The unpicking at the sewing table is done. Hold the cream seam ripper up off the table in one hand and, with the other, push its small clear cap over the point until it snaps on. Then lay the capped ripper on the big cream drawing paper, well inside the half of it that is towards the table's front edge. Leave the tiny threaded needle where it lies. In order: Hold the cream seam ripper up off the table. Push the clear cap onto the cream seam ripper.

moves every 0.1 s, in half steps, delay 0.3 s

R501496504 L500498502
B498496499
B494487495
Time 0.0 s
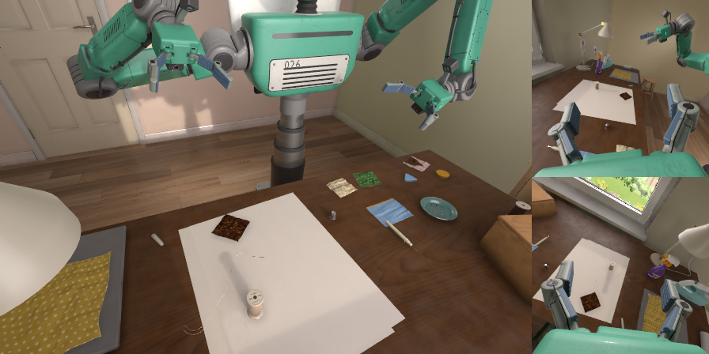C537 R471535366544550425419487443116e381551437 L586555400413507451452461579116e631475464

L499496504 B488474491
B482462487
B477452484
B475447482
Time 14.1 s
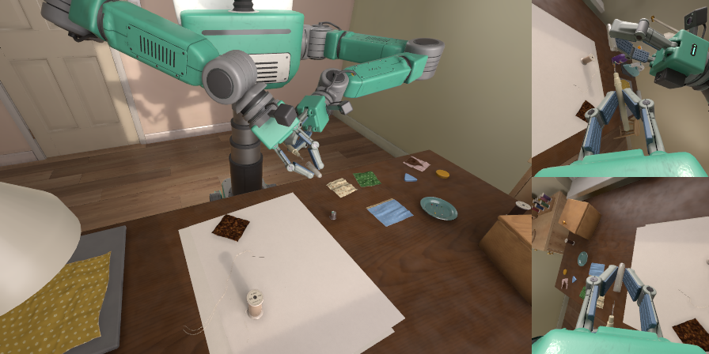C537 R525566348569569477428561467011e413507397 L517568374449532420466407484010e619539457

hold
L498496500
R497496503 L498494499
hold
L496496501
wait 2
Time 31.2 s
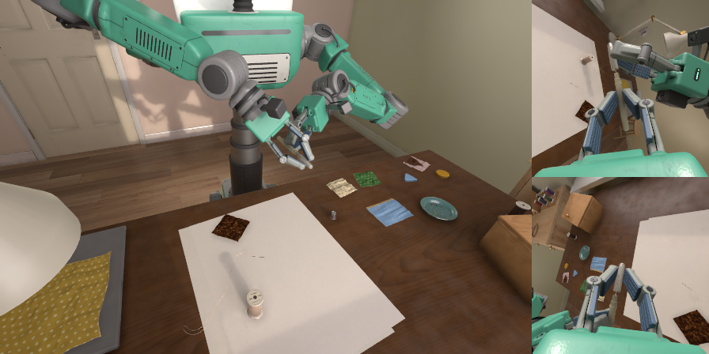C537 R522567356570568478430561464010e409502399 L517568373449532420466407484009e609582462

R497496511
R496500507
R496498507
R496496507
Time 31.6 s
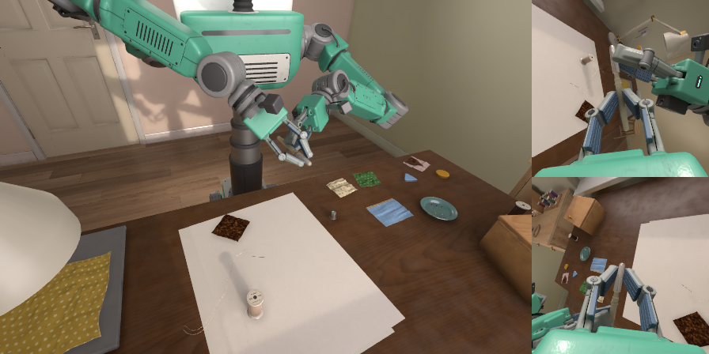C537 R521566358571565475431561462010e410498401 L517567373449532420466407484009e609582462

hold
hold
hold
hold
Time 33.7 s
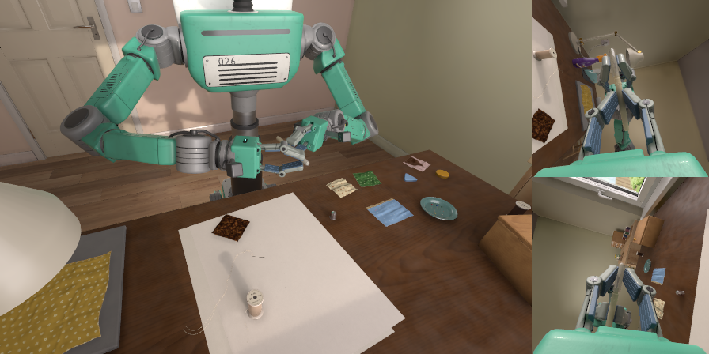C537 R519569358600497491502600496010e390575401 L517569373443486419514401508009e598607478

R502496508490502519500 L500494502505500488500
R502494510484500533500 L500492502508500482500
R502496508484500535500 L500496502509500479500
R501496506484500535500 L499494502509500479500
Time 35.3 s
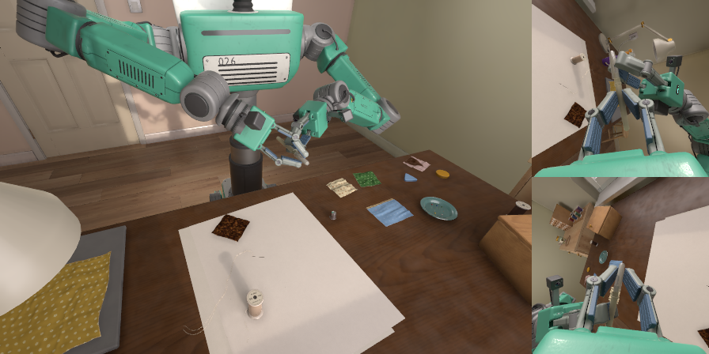C537 R520567359583553481444576468010e398513396 L517568373446523419476404489009e607590467

R496496509 L500494502501500496500
R494496510
R494492508
R499490511
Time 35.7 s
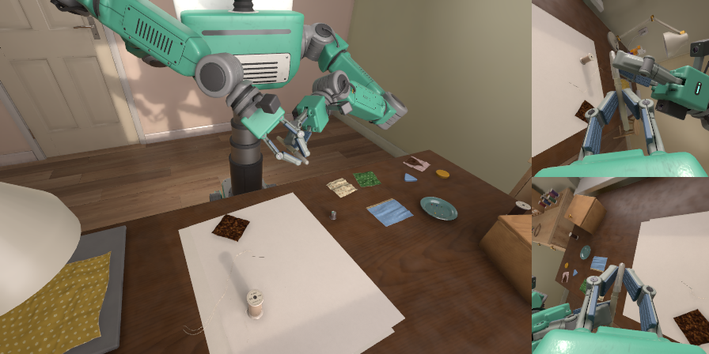C537 R520567360571565475431561462010e409496402 L517568373448532421466407485009e608583462

R499490513
R498494515
R494496518
hold
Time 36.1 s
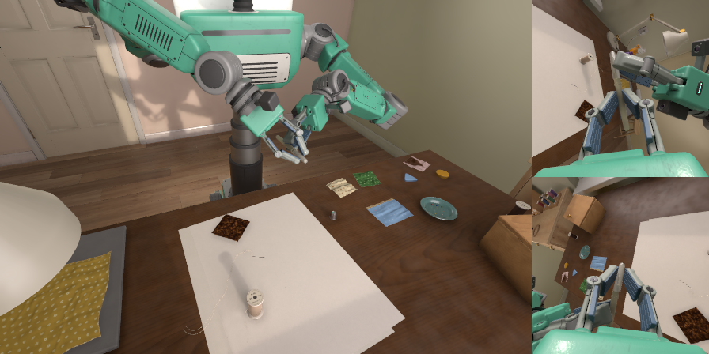C537 R519566360571566474430561462010e409494403 L516567374448532421466407485009e608582462

R496498516
hold
hold
R495496514
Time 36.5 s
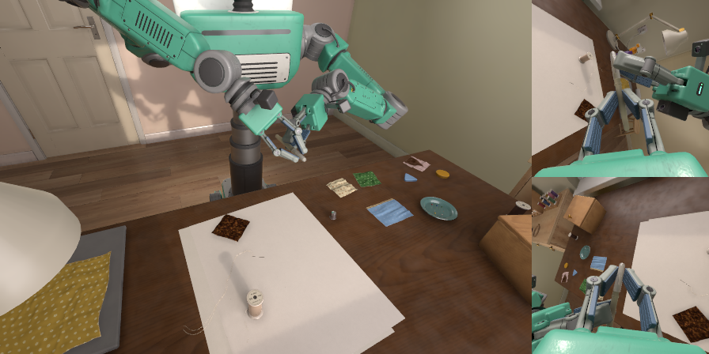C537 R519566361571565474430561462010e410492405 L516567374447532421466407485009e608582462

R495496520
R493496522
R494498524
R495498522
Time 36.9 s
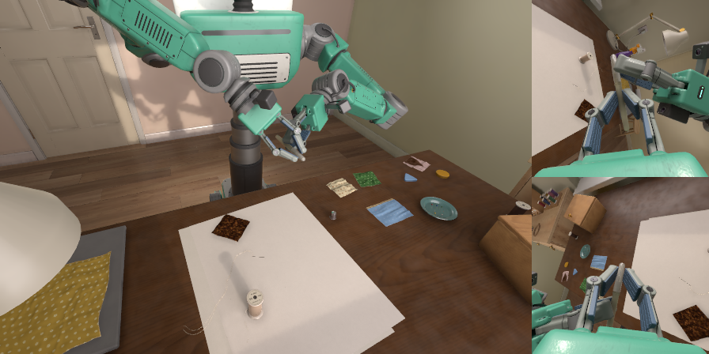C537 R518566361571565474430561462010e409492405 L516567374447532421466407485009e608582462

hold
hold
R496498524
R492498527
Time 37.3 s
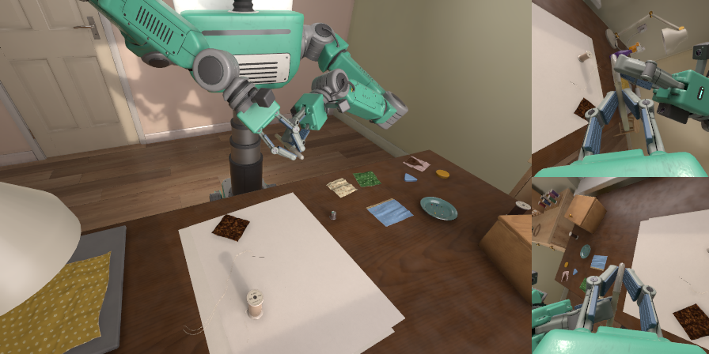C537 R518566362571565473430561462010e410489406 L516567375447532422466407486009e609582462

R493498529
R495498528
hold
R496500526
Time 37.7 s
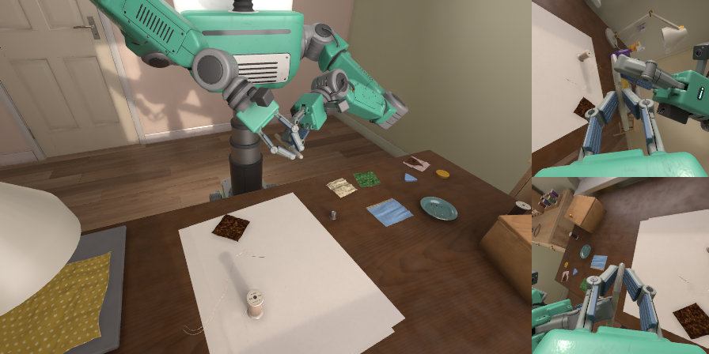C537 R517565363571565473430561462010e411488407 L515567375446532422466407486009e609582462

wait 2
R499502519
R500504515
R498504515 L512502483
R496502517
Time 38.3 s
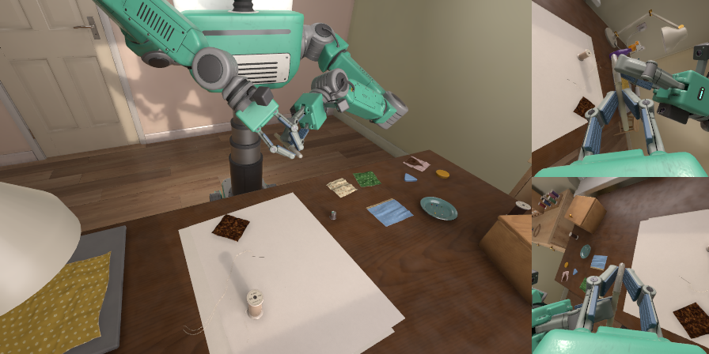C537 R517565363571565473430561462010e412487408 L515567376446532422466407486009e609582462

R499498521
R501496522
R499496521
R494496518
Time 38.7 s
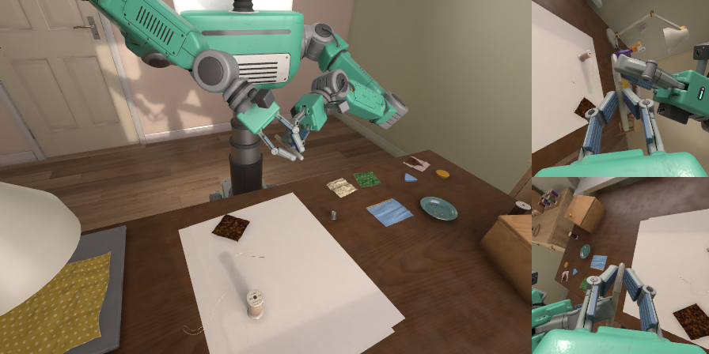C537 R518566362571565473430561462010e411489407 L515567375447532422466407485009e609582462

R492498516
R492500516
R496502517
R499502519
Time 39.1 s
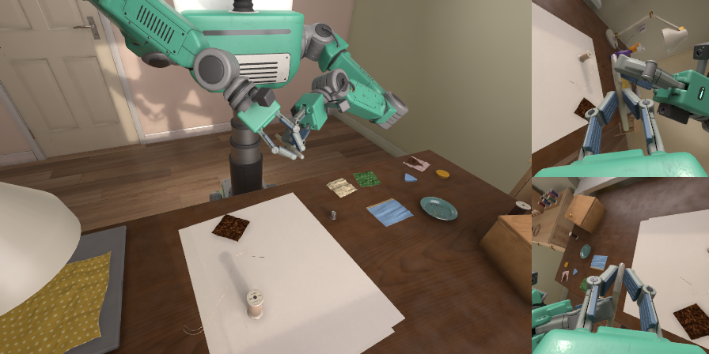C537 R518565363571565473430561462010e411489407 L516567375447532422466407486009e609582462

hold
hold
hold
R497500519509496487500
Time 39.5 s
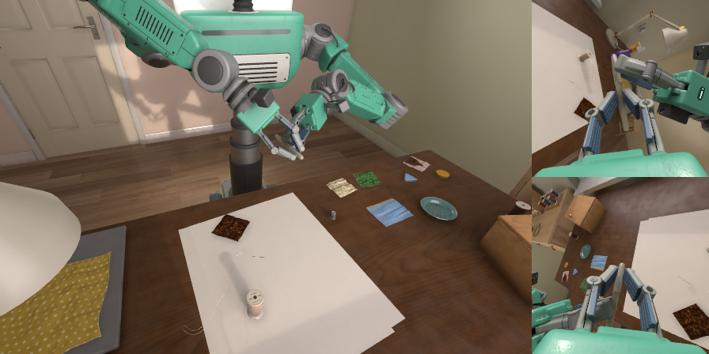C537 R518566362571565473430561462010e410489406 L515567375447532422466407485009e609582462

R497502519516496473500
R494504518520496466500
R494502518520494464500
R495500520518494465500
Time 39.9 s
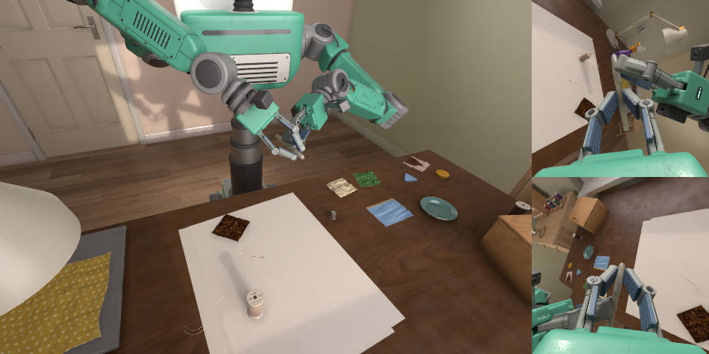C537 R518566363575561475435566464010e408491405 L516567375447532422466407485009e609582462

R495500520518496467500
R497500519518496467500
R495500520516496467500
R494500516511496479500
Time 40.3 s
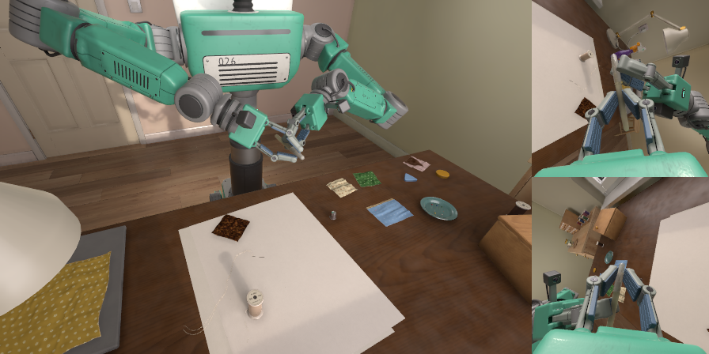C537 R518566362589542483454585472010e394513397 L516567375447533422465407485009e609582462

hold
R497498519
hold
hold
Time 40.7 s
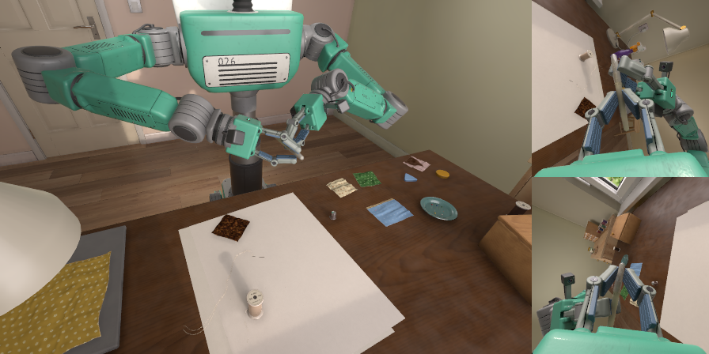C537 R517567362595527487471594480010e386538395 L515567375447533422465407485009e609582462

R497500521 L514500482
R496500526502494501500 L517500479498492500500
R497500530 L519500477
R496500532 L520500474498490499500
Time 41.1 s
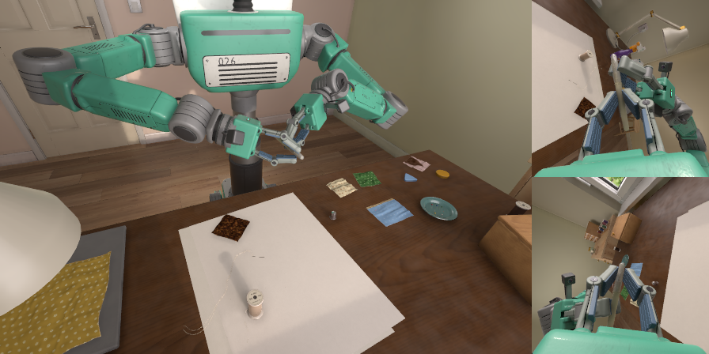C537 R517567362595527486471594480010e385539395 L515567375447532422466407485009e609582462

R496500532502492501500
hold
hold
hold
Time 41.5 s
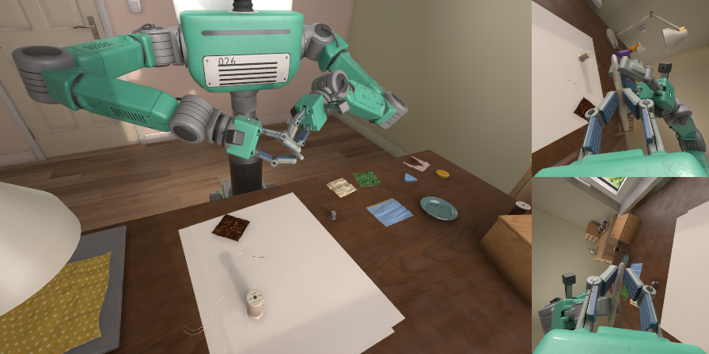C537 R517567362595527486471594480010e385538395 L516567375447532422466407485009e609582462

R496498524502496501500 L514498482500494498500
R496496516502498500500 L510498489500496498500e493504498
R496496509 L505498495
R497496503500500500500 L500500498498498500500
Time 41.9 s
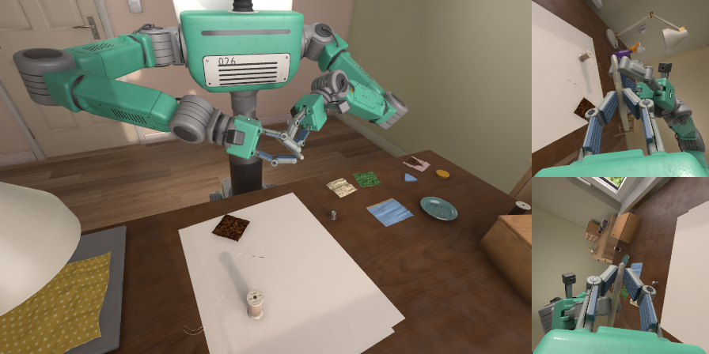C537 R517567362595527487471594480010e385539395 L516567375447532422466407485009e609582462

R496494499 L496500501500500500500
R498494499 L497498505500502500500
R500494498500502498500
L497498505
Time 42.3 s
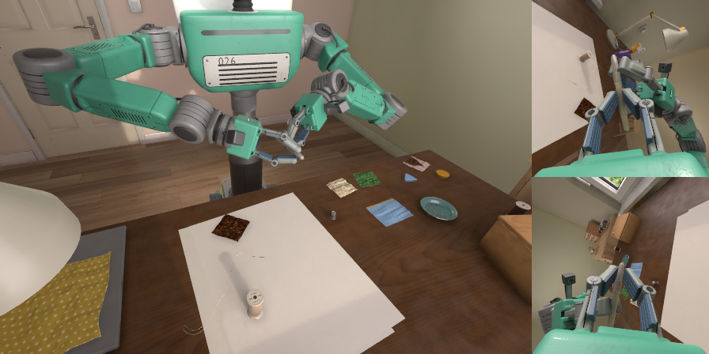C537 R517567362595527487471594480010e386539395 L516567375447532422466407485009e608583462

hold
hold
R499496504500502500526
R498500509502502500500
R500500508502502500500
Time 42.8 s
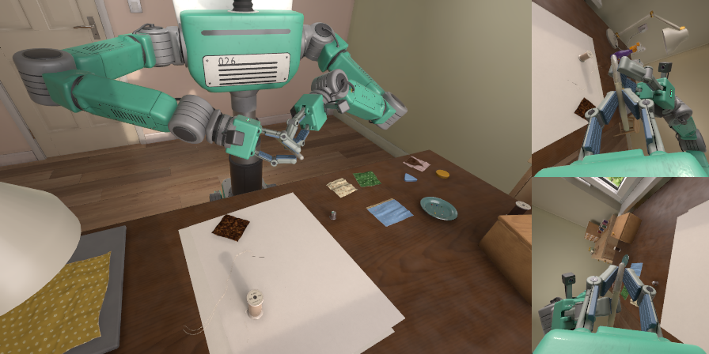C537 R517567362595527487471594480010e385539395 L515567375447532422466407485009e608583462

hold
L500498502
hold
hold
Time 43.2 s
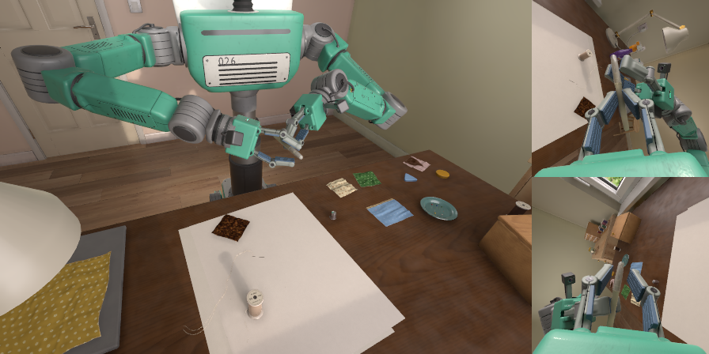C537 R517568363595527486471594482026e385538395 L515567375446532422466407485009e608583462

hold
hold
R501496504
R503496503
R503496505
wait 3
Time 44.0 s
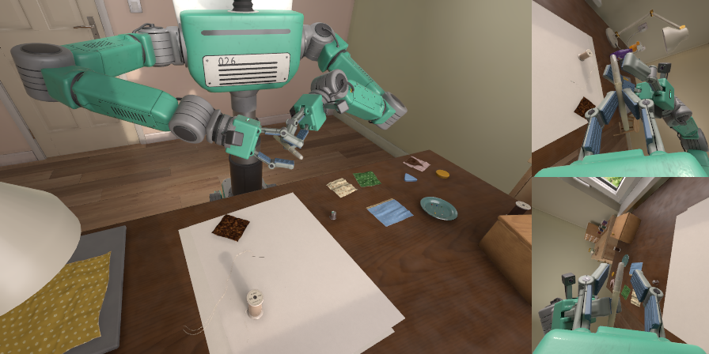C537 R517568363595527486471594482036e385537395 L515568375446532422466407485009e608583462

R483492498 L500496502500500500508
R465486492499500502500
R445482485
R432482482497500505500 L499498502
